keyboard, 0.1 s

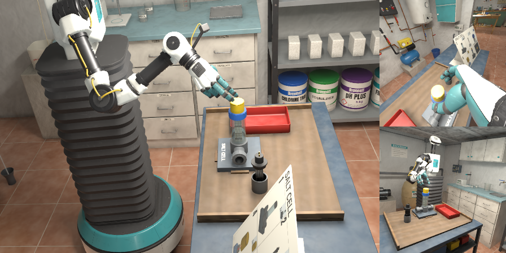R 57 673 1193, 63 76 14, 21 0 -98, 66, tips 15 7 124, 24 87 125, 6 88 125, -10 40 66, -21 39 60. Base. Camera 949, -6 56 83, 100 10 0

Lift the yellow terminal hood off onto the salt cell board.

> d3 f6 s1 e1 middle 0 -1 0
